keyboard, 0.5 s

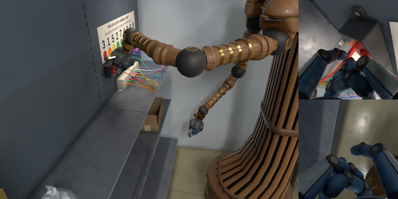R 321 1260 1602, -29 95 9, 68 27 -68, 0, tips 0 27 136, 20 1 179, 0 -24 92, -20 0 178. L -209 474 1233, -38 80 45, -90 -44 2, 0, tips 0 -28 137, 11 -6 178, 0 24 92, -10 -6 178. Base. Camera 1641, -2 48 88, 100 5 0

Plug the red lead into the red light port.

L> d9 f2 s1 thumb 0 0 -3 index 1 -1 1 ring 1 -1 0
